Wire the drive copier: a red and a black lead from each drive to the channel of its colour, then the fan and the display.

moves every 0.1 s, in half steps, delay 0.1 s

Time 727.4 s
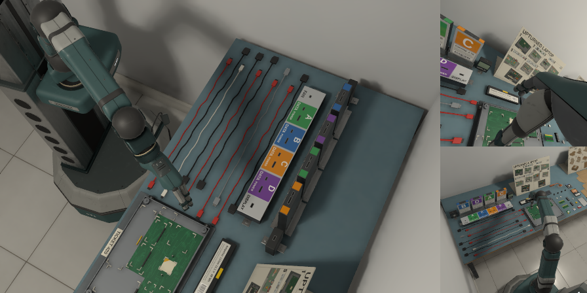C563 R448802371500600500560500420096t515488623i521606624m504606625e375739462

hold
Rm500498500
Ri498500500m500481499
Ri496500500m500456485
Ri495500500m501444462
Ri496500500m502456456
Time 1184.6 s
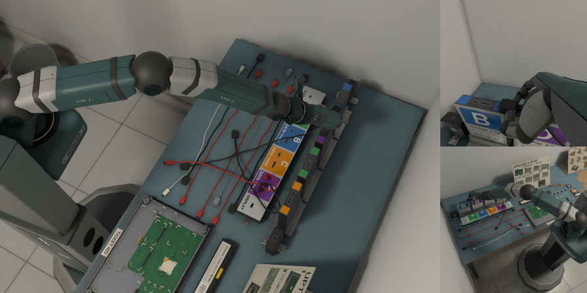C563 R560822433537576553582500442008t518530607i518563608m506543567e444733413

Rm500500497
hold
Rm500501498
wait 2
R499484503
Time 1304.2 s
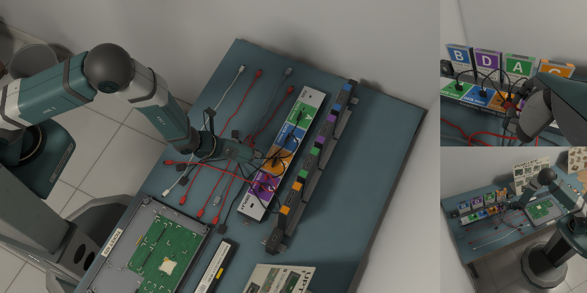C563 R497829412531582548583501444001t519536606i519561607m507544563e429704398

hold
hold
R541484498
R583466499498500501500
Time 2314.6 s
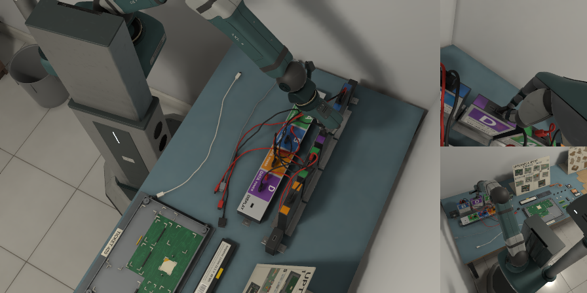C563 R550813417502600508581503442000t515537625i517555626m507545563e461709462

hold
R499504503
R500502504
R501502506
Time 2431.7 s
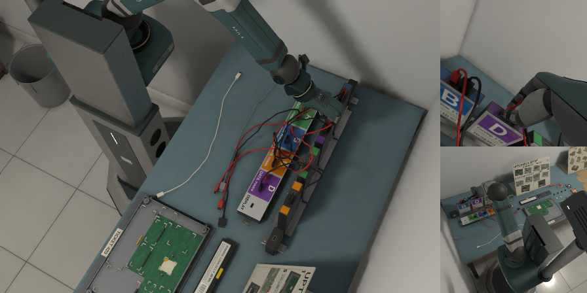C563 R553813424513599501585490448000t514539624i516556625m507545563e464703463

R500506500
R500508500
hold
hold
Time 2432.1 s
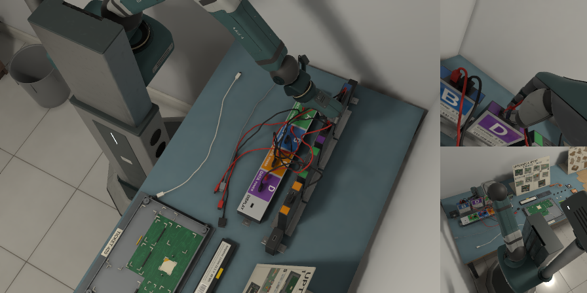C563 R553814424513599501585490448000t514539624i516556625m507545563e464703463

hold
R500502500
R500500500
R500498500
R498496501
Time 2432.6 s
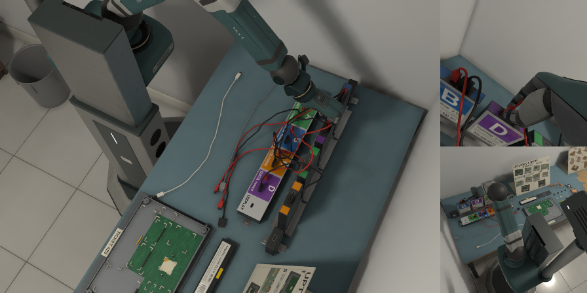C563 R553814424513599501585490448000t514539624i516556625m507545563e464703463

hold
hold
R500502500
R500504500
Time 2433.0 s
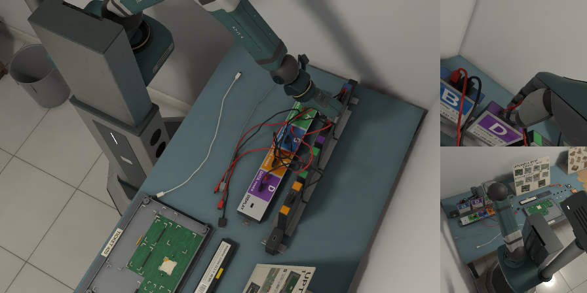C563 R553813424513599501585490448000t514540624i516557625m507545563e464703463

R500506500
R498508501
hold
hold
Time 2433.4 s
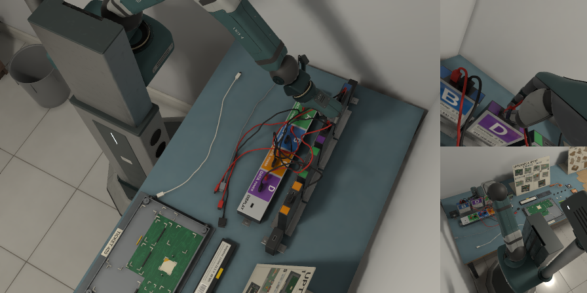C563 R553814424513599501585490448000t514540624i516557625m507545563e464703463

hold
R500502500
R500500500
R500498500
R502496499
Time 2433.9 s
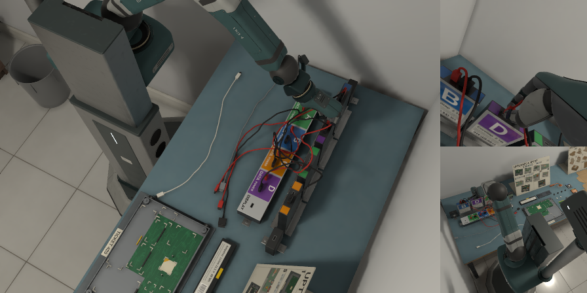C563 R553814424513599501585490448000t514540624i516557625m507545563e464703463

hold
hold
R502502499
R502504499
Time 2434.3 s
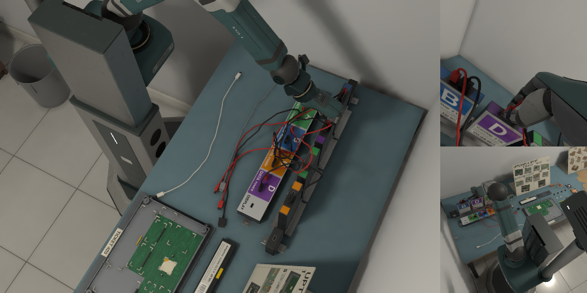C563 R553813424512599501585490448000t514540624i516557625m507545563e464703463

R502506499
R501508502
hold
R500506500
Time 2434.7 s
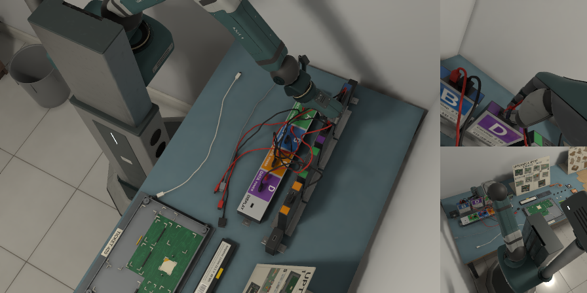C563 R553814424513599501585490448000t515540624i516557625m507545563e464703463

hold
hold
R500502500
R500500500
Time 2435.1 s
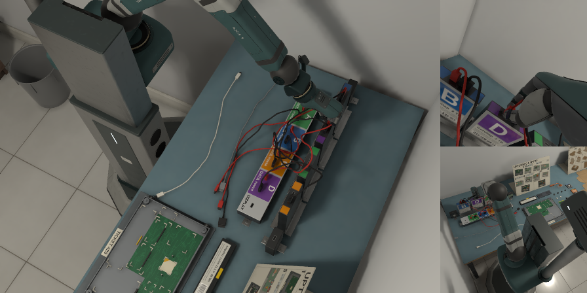C563 R553814424513599501585490448000t515540624i516556625m507545563e464703463

R500498500
R500496500
hold
R499500498
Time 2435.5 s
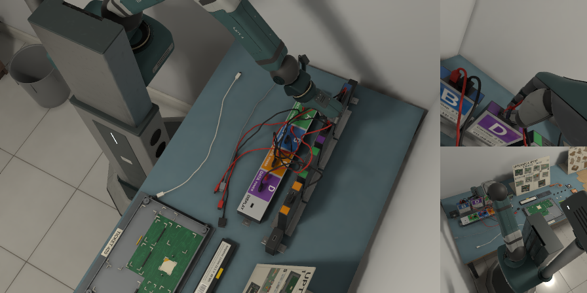C563 R553813424512599501585490448000t515540624i516557625m507545563e464703463

hold
R500504500
R500506500
R500508500
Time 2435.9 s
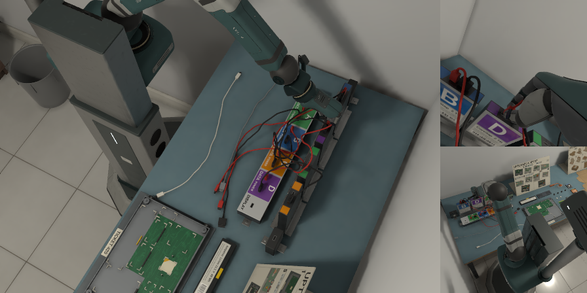C563 R553813424513599501585490448000t515540624i516557625m507545563e464703463

hold
hold
R500502500
R500500500
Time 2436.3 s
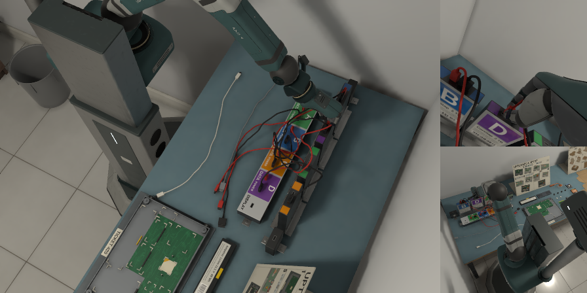C563 R553814424513599501585490448000t515540624i516557625m507545563e464703463

R500498500
R501496502
R503496500
R503498500
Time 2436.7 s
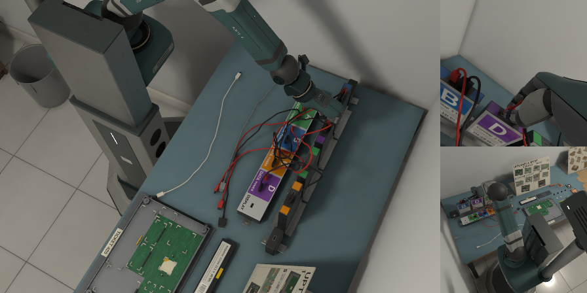C563 R553813424513599501585490448000t515540624i516557625m507545563e464703463

R503502500
R501504502
R500506500
R498508501
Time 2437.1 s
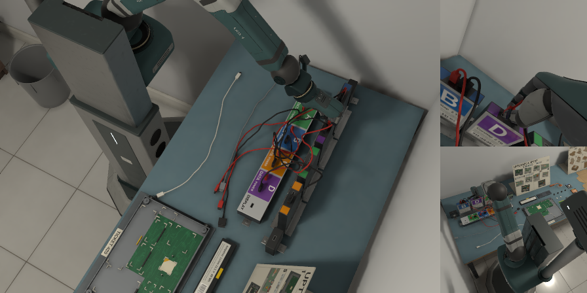C563 R554814424513599501585490448000t515540624i516557625m507545563e464703463

hold
hold
R500506500
hold
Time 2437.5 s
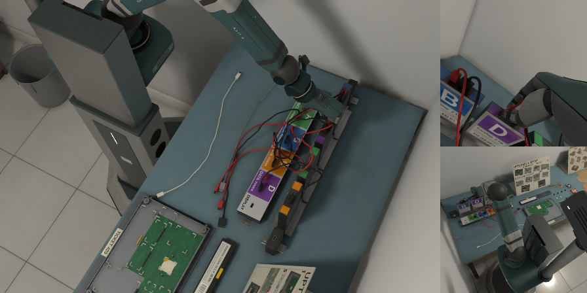C563 R554814424513599501585490448000t515540624i516557625m507545563e464703463

hold
R500502500
R500500500
R498498501
R496496501
hold
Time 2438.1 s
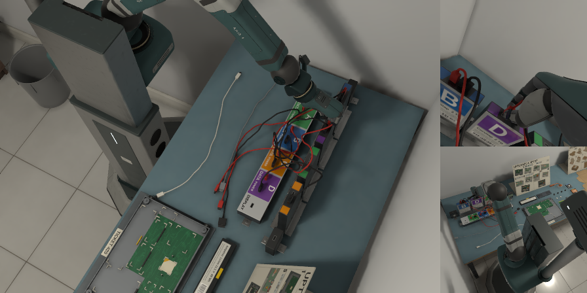C563 R553813424513599501585490448000t515540624i516557625m507545563e464703463

R497500500
hold
R497504500
R500506500
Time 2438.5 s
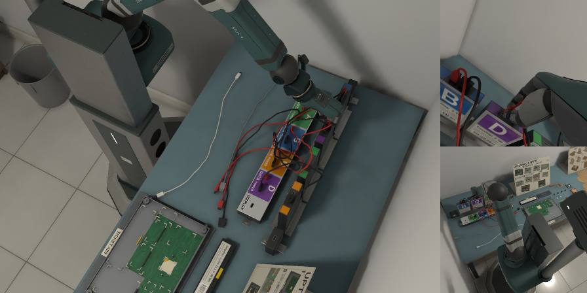C563 R553813424513599501585490448000t515540624i516557625m507545563e463703463

R500508500
R498508501
hold
hold
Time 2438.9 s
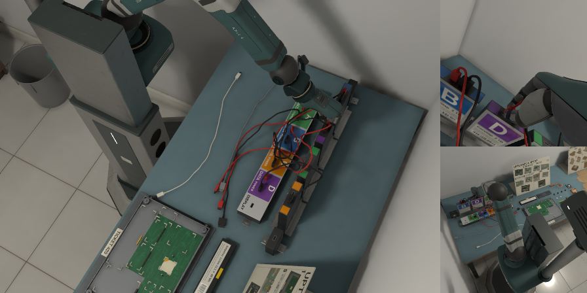C563 R553814424513599501585489448000t515540624i516557625m507545563e464703463

R500502500
R500500500
R501498502
R501496502
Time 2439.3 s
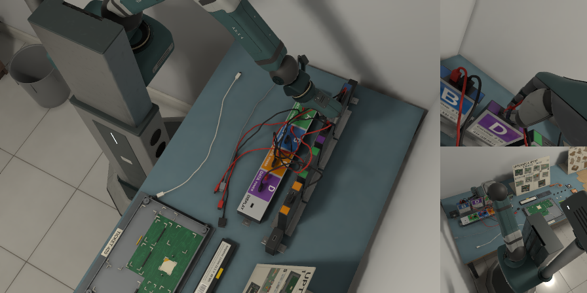C563 R553814424513599501585490448000t515540624i516557625m507545563e464703463

R503496503
hold
R501502502
R500504500
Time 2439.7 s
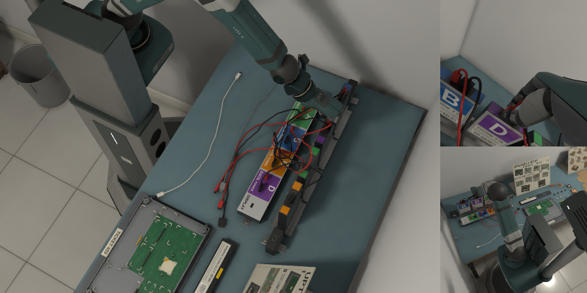C563 R553813424513599501585490448000t515540624i516557625m507545563e464703464

R500506500
R498508501
hold
hold
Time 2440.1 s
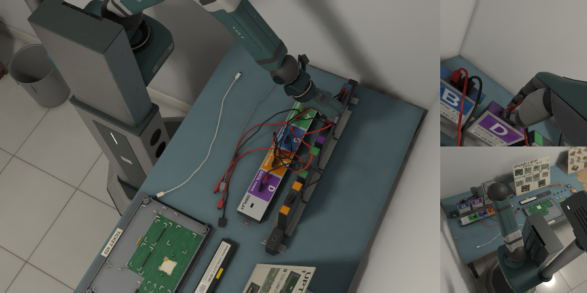C563 R553814424513599501585490448000t515540624i516557625m507545563e464703463

R501506502
hold
hold
R500504500
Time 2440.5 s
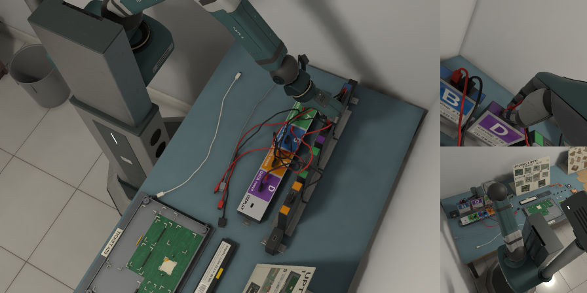C563 R553814424513599501585490448000t514540624i516557625m507545563e464703463

R500500500
R499498498504504499500
R499498498507510497500
R497498497509512495500
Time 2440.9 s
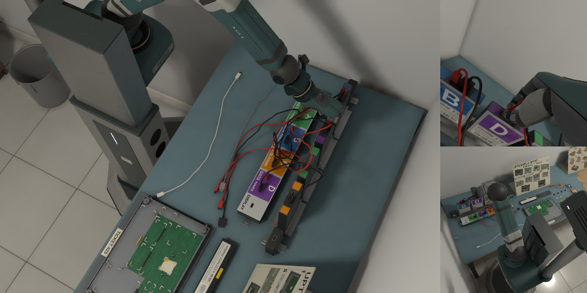C563 R553813424513599503583490446000t514540624i516557625m507545563e464703463

R497498497511514494500
hold
hold
hold
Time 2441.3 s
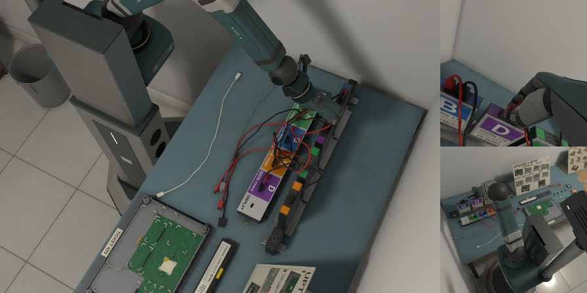C563 R553813424517598507579491439000t514540624i516557625m507545563e463703463

R499500498
hold
R499502498
R500504500
R500506500
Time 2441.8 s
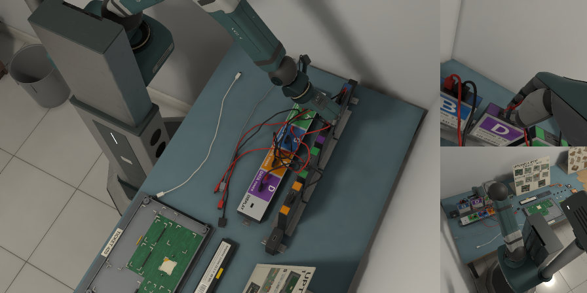C563 R553813424517598507579491439000t514540624i516557625m507545563e463703463

R500508500
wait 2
R500502500500500500500
R500500500
R500498500
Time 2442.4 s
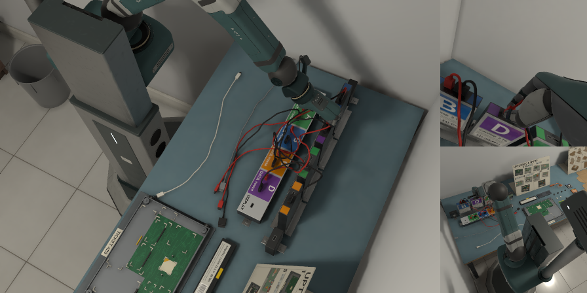C563 R553814424517598507579491439000t515540624i516557625m507545563e463703463

R498496501
hold
hold
R498502501
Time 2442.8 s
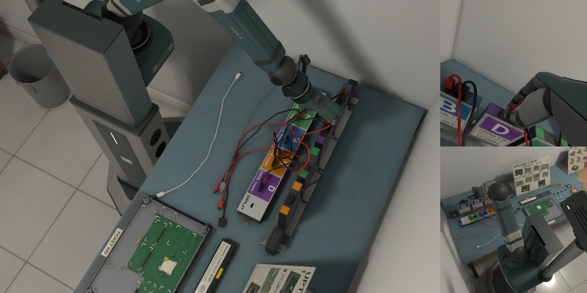C563 R553813424517598507579491439000t514540624i516557625m507545563e463703463

R498504501
R498506501
R500508500
hold
